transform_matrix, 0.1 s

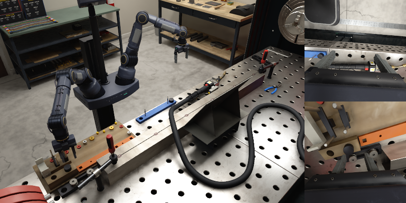R 544 -565 989, 18 -3 -98, 21 98 0, 50. L 278 530 1099, 0 0 -100, 0 100 0, 110. Base. Camera 1516 -765 1988, -63 50 -59, 64 77 -2
right matrix: -0.962 0.209 0.175 0.544 0.206 0.978 -0.035 -0.565 -0.179 0.003 -0.984 0.989; gripper: 0.050
left matrix: -1.000 0.001 0.003 0.278 0.001 1.000 -0.001 0.530 -0.003 -0.001 -1.000 1.099; gripper: 0.110
base: 0.000 0.000 0.000

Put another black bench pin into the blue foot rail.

right matrix: -0.953 0.248 0.172 0.547 0.243 0.969 -0.049 -0.587 -0.179 -0.005 -0.984 0.990
left matrix: -1.000 0.002 0.003 0.278 0.002 1.000 -0.003 0.530 -0.003 -0.003 -1.000 1.099
